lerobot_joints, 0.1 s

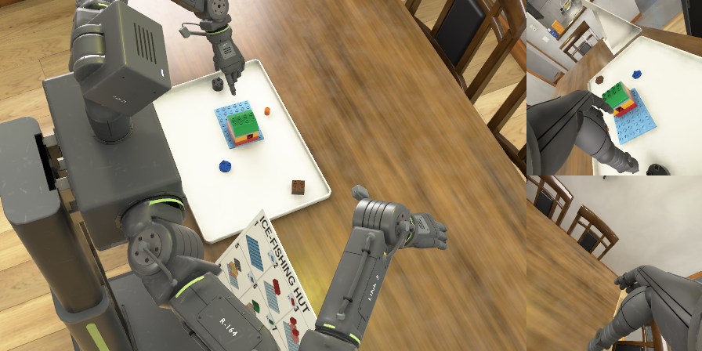R joints 123 74 -112 121 75 -69 50, 490 -296 1196, 0 0 -100, 100 0 0, 81, tips 13 -10 103, 18 89 104, 3 90 105, -11 90 102, -24 88 86. L joints 70 74 -115 86 140 -43 -106, 379 381 864, -1 1 -100, -16 99 1, 51, tips 12 5 104, 13 -82 105, 6 -36 62, -8 -33 55, -18 -33 50. Torso joints 837. Base. Camera 21 -676 2377, 20 44 -88, 93 -36 3
{"right_j1.pos": 122.8, "right_j2.pos": 74.1, "right_j3.pos": -111.8, "right_j4.pos": 121.4, "right_j5.pos": 74.9, "right_j6.pos": -68.8, "right_j7.pos": 50.4, "right_grip.pos": 100, "right_thumb_x.pos": 12.6, "right_thumb_y.pos": -10.4, "right_thumb_z.pos": 103.3, "right_index_x.pos": 17.7, "right_index_y.pos": 89.0, "right_index_z.pos": 104.3, "right_middle_x.pos": 3.3, "right_middle_y.pos": 89.6, "right_middle_z.pos": 105.3, "right_ring_x.pos": -10.5, "right_ring_y.pos": 89.9, "right_ring_z.pos": 102.2, "right_little_x.pos": -23.7, "right_little_y.pos": 87.8, "right_little_z.pos": 85.8, "left_j1.pos": 70.0, "left_j2.pos": 74.2, "left_j3.pos": -115.1, "left_j4.pos": 85.6, "left_j5.pos": 140.1, "left_j6.pos": -43.1, "left_j7.pos": -106.2, "left_grip.pos": 64, "left_thumb_x.pos": 12.4, "left_thumb_y.pos": 4.6, "left_thumb_z.pos": 104.4, "left_index_x.pos": 12.6, "left_index_y.pos": -82.5, "left_index_z.pos": 105.3, "left_middle_x.pos": 5.6, "left_middle_y.pos": -36.4, "left_middle_z.pos": 61.8, "left_ring_x.pos": -8.0, "left_ring_y.pos": -33.4, "left_ring_z.pos": 55.2, "left_little_x.pos": -18.0, "left_little_y.pos": -33.1, "left_little_z.pos": 50.1, "t1.pos": 836.5, "forward.pos": 0.0, "left.pos": 0.0, "turn_left.pos": 0.0}

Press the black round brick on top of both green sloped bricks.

{"right_j1.pos": 122.8, "right_j2.pos": 74.0, "right_j3.pos": -111.8, "right_j4.pos": 121.3, "right_j5.pos": 74.9, "right_j6.pos": -68.8, "right_j7.pos": 50.4, "right_grip.pos": 100, "right_thumb_x.pos": 12.5, "right_thumb_y.pos": -10.3, "right_thumb_z.pos": 103.3, "right_index_x.pos": 17.8, "right_index_y.pos": 89.0, "right_index_z.pos": 104.3, "right_middle_x.pos": 3.3, "right_middle_y.pos": 89.6, "right_middle_z.pos": 105.3, "right_ring_x.pos": -10.6, "right_ring_y.pos": 89.9, "right_ring_z.pos": 102.2, "right_little_x.pos": -23.7, "right_little_y.pos": 87.8, "right_little_z.pos": 85.8, "left_j1.pos": 67.7, "left_j2.pos": 77.4, "left_j3.pos": -114.3, "left_j4.pos": 87.2, "left_j5.pos": 143.8, "left_j6.pos": -35.8, "left_j7.pos": -101.5, "left_grip.pos": 64, "left_thumb_x.pos": 12.9, "left_thumb_y.pos": 4.9, "left_thumb_z.pos": 104.3, "left_index_x.pos": 12.5, "left_index_y.pos": -83.1, "left_index_z.pos": 105.3, "left_middle_x.pos": 5.6, "left_middle_y.pos": -36.4, "left_middle_z.pos": 61.1, "left_ring_x.pos": -8.3, "left_ring_y.pos": -33.6, "left_ring_z.pos": 54.8, "left_little_x.pos": -17.9, "left_little_y.pos": -33.1, "left_little_z.pos": 50.1, "t1.pos": 836.5, "forward.pos": -0.2, "left.pos": -0.1, "turn_left.pos": 0.0}
